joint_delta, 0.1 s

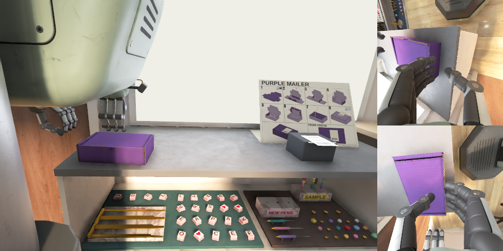R joints 109 4 -115 108 -63 7 16, 443 24 853, 7 -1 -100, -100 7 -7, 22, tips 0 -20 145, 23 19 147, 0 19 147, -23 19 147. L joints 89 62 -106 104 -52 21 41, 488 217 819, -4 -54 -84, 6 84 -54, 19, tips 0 19 145, 23 -18 147, 0 -18 146, -23 -18 147. Torso joints 670. Base. Camera -163 -166 1029, 96 -4 -28, -4 -100 4

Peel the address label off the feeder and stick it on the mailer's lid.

R499500499496501500496501t500499500i500500500m500500500r500500500 L499497500495501501498501t500500500i500500500m500501500r500500500 B499500500
